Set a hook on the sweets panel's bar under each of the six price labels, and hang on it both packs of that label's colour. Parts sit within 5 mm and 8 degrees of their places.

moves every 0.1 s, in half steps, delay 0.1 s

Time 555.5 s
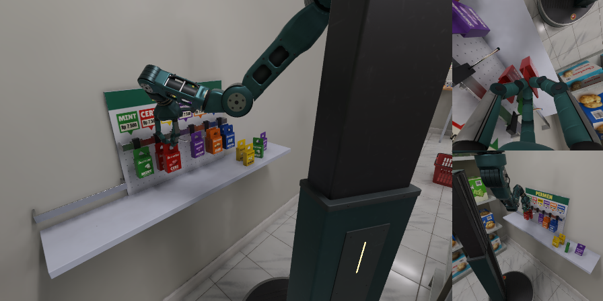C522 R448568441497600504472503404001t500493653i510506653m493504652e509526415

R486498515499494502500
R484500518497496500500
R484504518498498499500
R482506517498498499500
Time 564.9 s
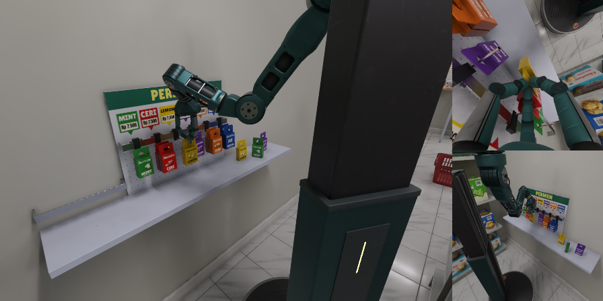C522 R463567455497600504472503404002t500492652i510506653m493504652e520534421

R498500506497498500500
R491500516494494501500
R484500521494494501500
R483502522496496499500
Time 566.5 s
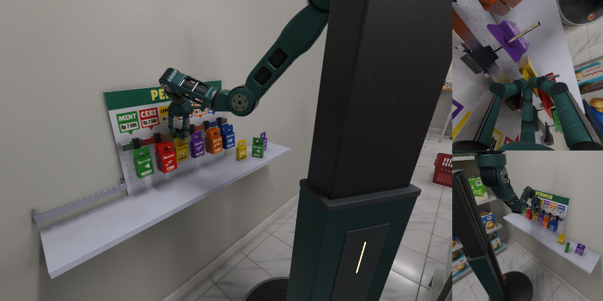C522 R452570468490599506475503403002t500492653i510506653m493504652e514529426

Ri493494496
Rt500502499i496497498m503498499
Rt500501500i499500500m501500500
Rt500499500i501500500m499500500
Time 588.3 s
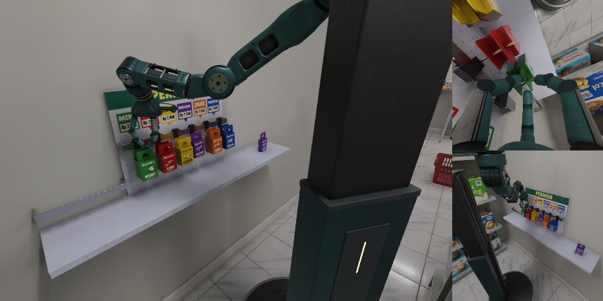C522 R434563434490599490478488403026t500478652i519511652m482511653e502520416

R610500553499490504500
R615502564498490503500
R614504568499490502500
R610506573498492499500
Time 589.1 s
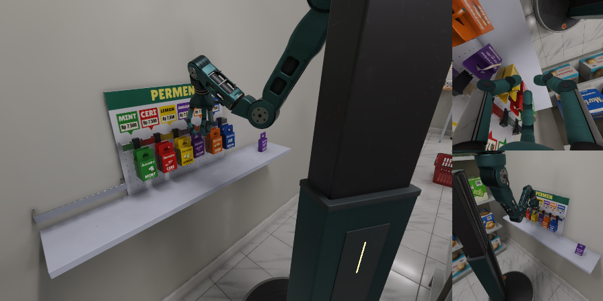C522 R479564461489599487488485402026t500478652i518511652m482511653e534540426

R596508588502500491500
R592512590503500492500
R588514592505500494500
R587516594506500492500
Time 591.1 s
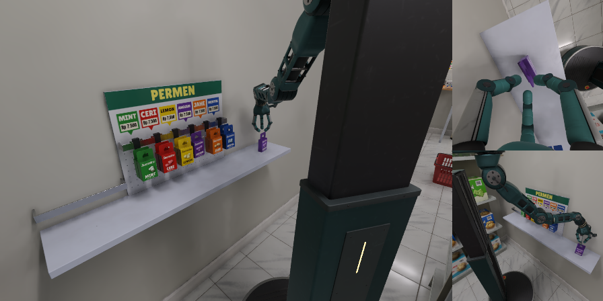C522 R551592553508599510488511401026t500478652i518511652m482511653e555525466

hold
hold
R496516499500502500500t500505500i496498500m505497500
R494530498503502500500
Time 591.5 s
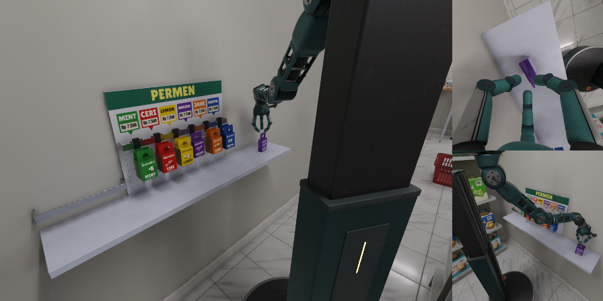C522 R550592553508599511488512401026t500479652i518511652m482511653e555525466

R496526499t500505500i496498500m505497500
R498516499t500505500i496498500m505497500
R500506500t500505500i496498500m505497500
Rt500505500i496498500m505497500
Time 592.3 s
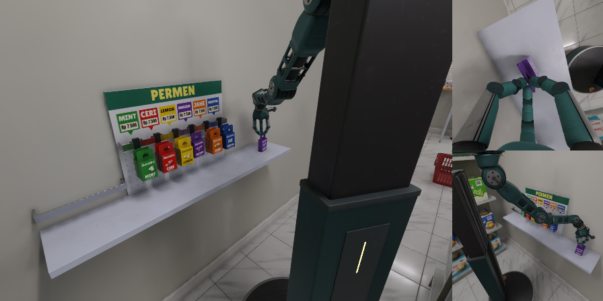C522 R550597553509599512487513402004t500491653i511506653m492504653e554525466

Rt500503498i495497497m504498497
Rt500504496i493496495m506496495
Rt500503497
Rt500505498i492495497m507496497
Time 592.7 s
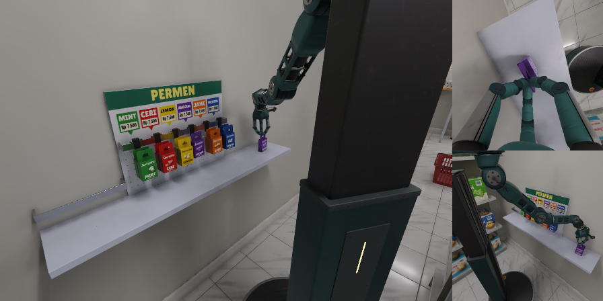C522 R550597553509599512487513402002t500492652i510506653m493504652e554525466

hold
hold
R500480500500502500500
R496456495m507496496
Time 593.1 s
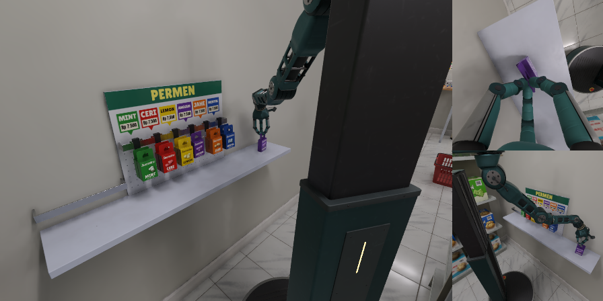C522 R550594553509599512486513402001t500492653i510506653m493504653e554525466

R485436474
R473428447498502499500
R458430423498504499500
R447438405
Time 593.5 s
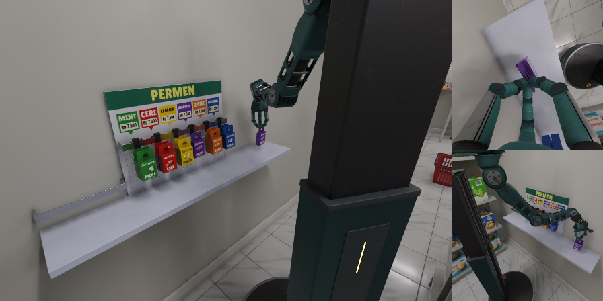C522 R544581543509599512485513402001t500492653i510506654m493504653e553533455

R440452394497504500500
R435462393497506500500
R432470391497506500500
R429474391498506499500
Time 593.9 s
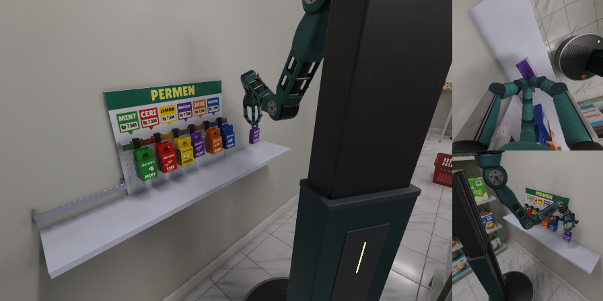C522 R531572521509599512482513403001t500492653i510506654m493504653e549540441

R428478393498506499500
R425482393497506500500
R422488394497506500500
R420490397
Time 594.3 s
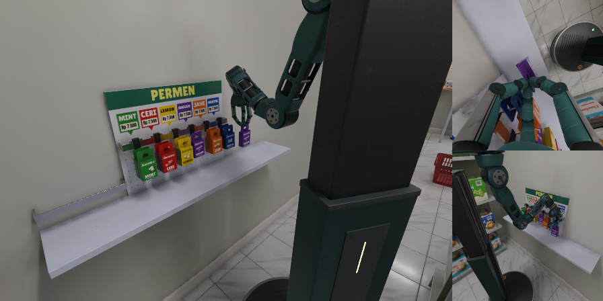C522 R515568498510599512478513403001t500492653i510506654m493504653e545542430

R416492399497504500500
R412494404497506500500
R406498409498506499500
R400502417498504499500
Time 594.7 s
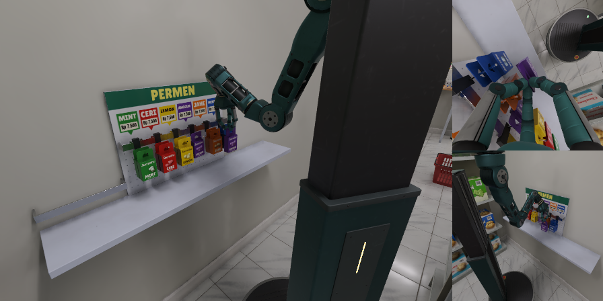C522 R497567477510599511475513404001t500492653i510506654m493504653e538541425

R401504435499504502500
R410506457
R430508480
R452506497
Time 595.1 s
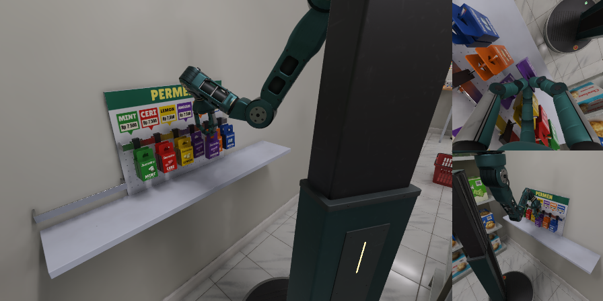C522 R478568467510599511473513405001t500492653i510506654m493504653e526537423

R476502502
R493500502500500500500
hold
hold
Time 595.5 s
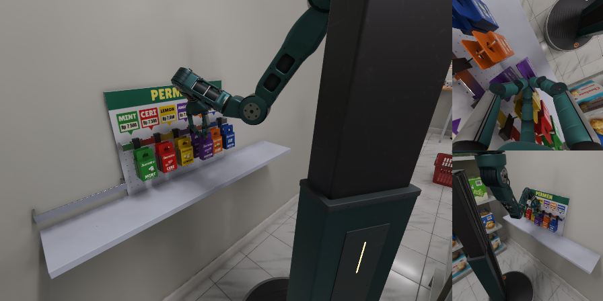C522 R475568467511599510473513405001t500492653i510506654m493504653e523535424

hold
hold
R491500506502502497500
R483500510505504494500
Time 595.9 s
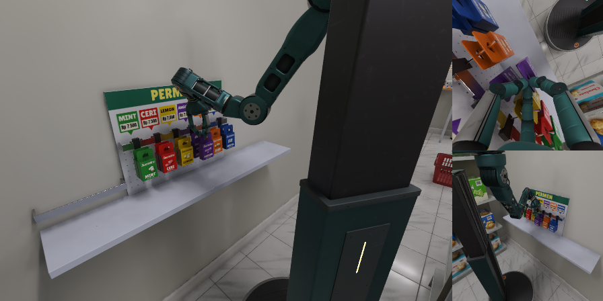C522 R474568468512599511472514405001t500492653i510506654m493504653e522535424

R479500514503502492500
R481504516502500494500
R482504517500500497500
R485506516
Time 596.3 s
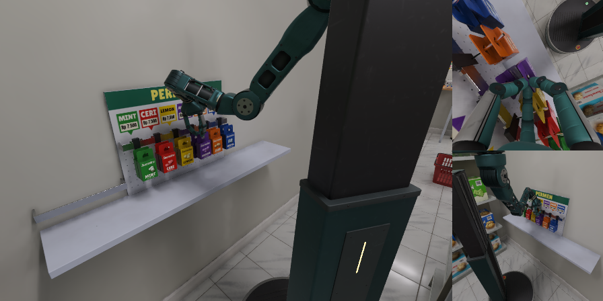C522 R471569471516598512472516405001t500492653i510506654m493504653e517531426

R485506516502500501500
R488508513503500502500
R491504508
hold
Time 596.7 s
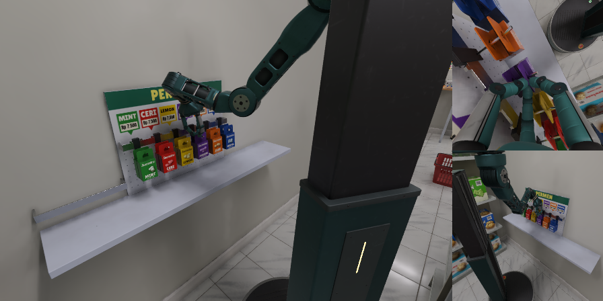C522 R468570474515598513472517406001t500492653i510506654m493504653e515529427

hold
hold
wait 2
R503500500
hold
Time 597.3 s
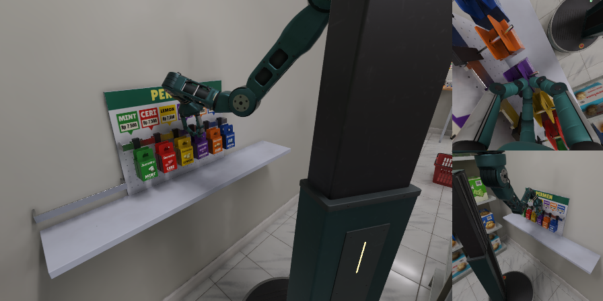C522 R468570474515598513472517406001t500492653i510506654m493504653e515529427

hold
hold
Rt500503498i494496496m505497497
Rt500497499i500500498m498501498
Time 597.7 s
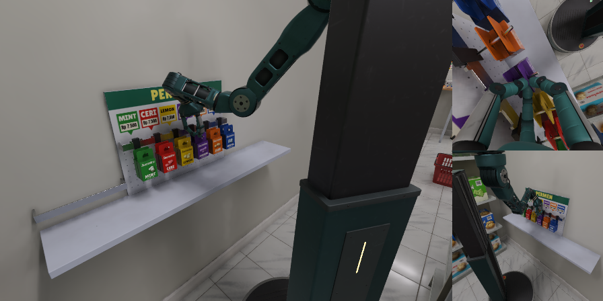C522 R468571474515598513472517406002t500492653i510506653m493504653e516529427

Rt500489500i506504499m491505500
Rt500487500i508505499m488507500
Ri508505500m489506501
Ri505503500
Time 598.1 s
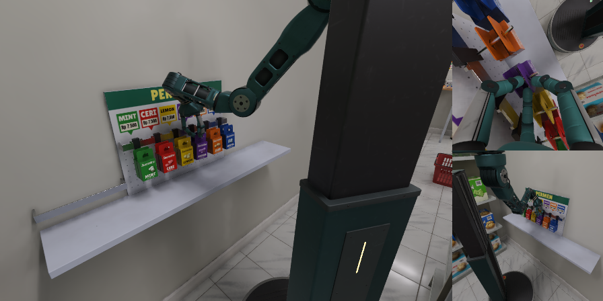C522 R468570474515598513472517406022t500480652i516510652m484509652e516529427

Rm498501500
hold
R501492498
R502478497
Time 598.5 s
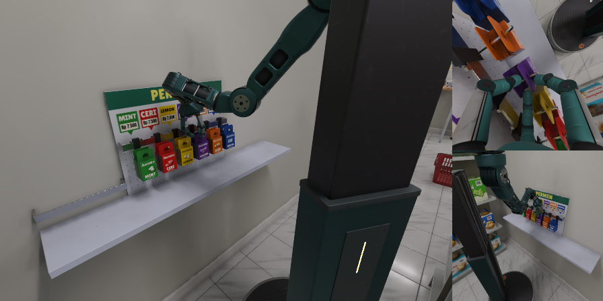C522 R468569474515598513472517406026t500479652i519511652m481511653e516529427

R506470492502500501500
R510468490502500504500
R520466480504500508500
R531458469509500514500
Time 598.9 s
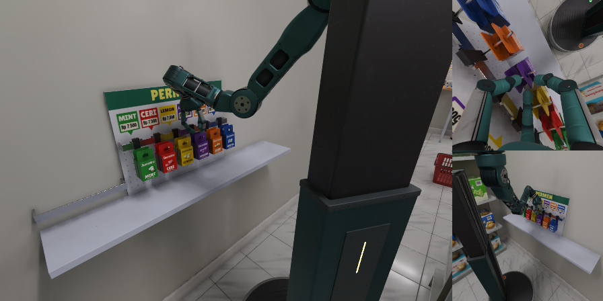C522 R470563471511598515471518406026t500479652i519511652m481511653e518531425

R546460452513500520500
R557468441515498526500
R560486437517498528500
R555508444515498524500
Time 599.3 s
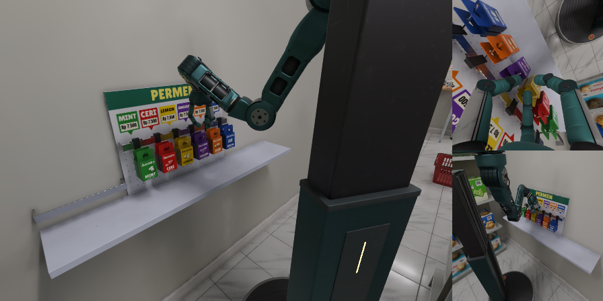C522 R481556460493596526469523408026t500479652i519511652m481511653e533541416

R542524461511498516500
R526530479507498510500
R512526491
R504514495500500503500
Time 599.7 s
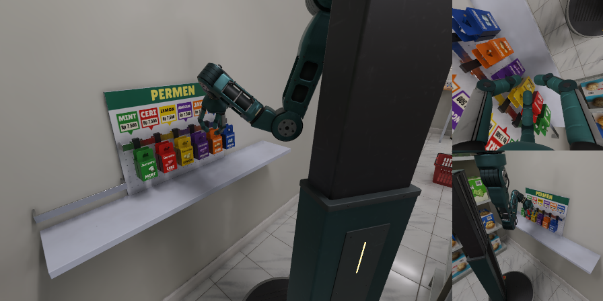C522 R487561454484594532468525409026t500479652i519511652m481511653e546545412

hold
hold
hold
hold
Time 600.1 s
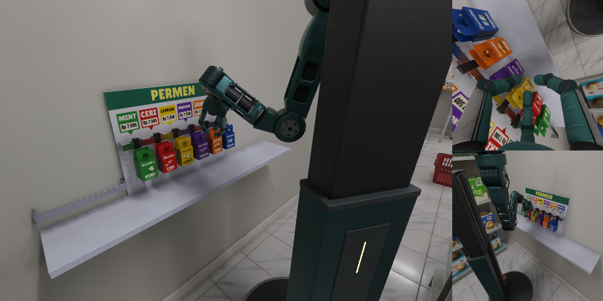C522 R487562454484593532468525409026t500479652i519511652m481511653e547545411

hold
hold
hold
hold
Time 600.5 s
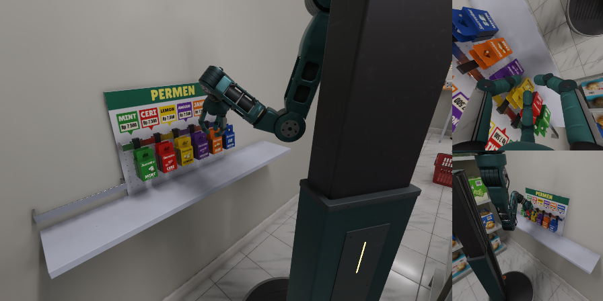C522 R487562454484593531468525409026t500479652i519511652m481511653e547545411

hold
hold
hold
hold
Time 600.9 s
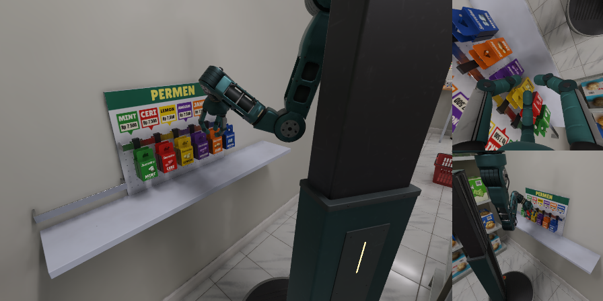C522 R487562454484593531468525409026t500479652i519511652m481511653e547545411

done
